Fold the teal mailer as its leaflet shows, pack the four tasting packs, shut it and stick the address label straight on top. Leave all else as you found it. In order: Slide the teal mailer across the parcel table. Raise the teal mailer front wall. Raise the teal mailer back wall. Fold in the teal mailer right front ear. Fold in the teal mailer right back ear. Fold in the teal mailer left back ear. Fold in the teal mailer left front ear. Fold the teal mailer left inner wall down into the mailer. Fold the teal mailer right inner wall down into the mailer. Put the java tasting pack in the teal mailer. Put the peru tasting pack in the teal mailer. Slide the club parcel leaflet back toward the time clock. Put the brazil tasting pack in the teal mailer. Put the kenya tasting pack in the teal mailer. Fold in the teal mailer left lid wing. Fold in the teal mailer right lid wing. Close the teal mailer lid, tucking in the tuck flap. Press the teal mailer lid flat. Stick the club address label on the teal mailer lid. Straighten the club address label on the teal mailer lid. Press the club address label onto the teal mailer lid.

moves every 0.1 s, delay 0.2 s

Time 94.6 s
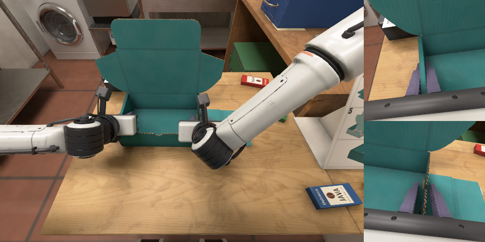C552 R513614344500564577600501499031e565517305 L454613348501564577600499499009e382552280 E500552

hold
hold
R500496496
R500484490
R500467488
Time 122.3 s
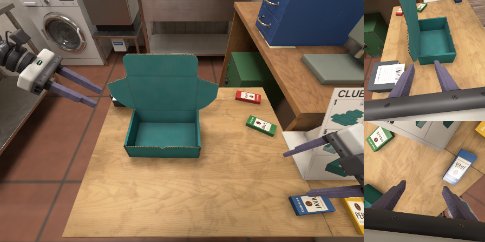C552 R580613293473595515532524408097e637544221 L432596353572570502502500400052e376536275 E500552

R529520474483515504500
R513510487
R503503497497501499500
hold
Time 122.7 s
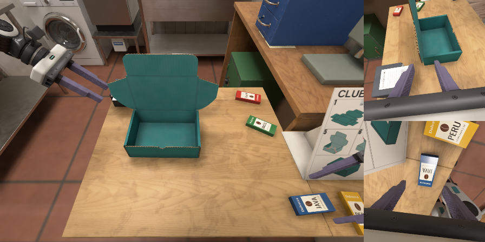C552 R594621281465594498508501400097e634546210 L434598358571571498498500400052e385538285 E500552

hold
R502514500500499500488
R504528500500499500480
R503532501
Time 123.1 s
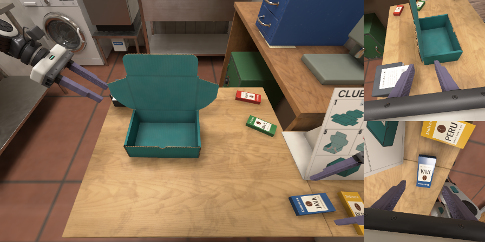C552 R594622281466594497508500400097e635545211 L434598358571571499498500400052e385538285 E500552

R502530501501500500486e503492514
R501522500e503490512
R501513500
R500505500
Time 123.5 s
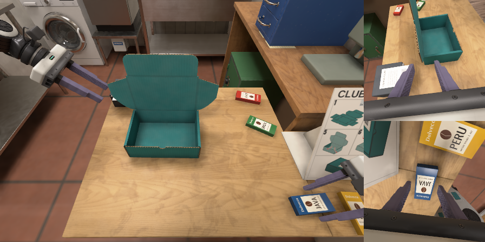C552 R596636281466594496509500400070e636543216 L434598358571571499498500400052e385538285 E500552

hold
R500500500
R500500501500500499471
hold
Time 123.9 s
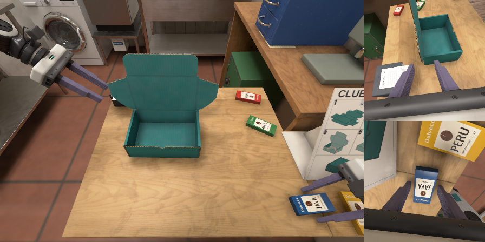C552 R596637281466594497509500400070e636541218 L434598358571571499498500400052e385538285 E500552

hold
hold
hold
hold
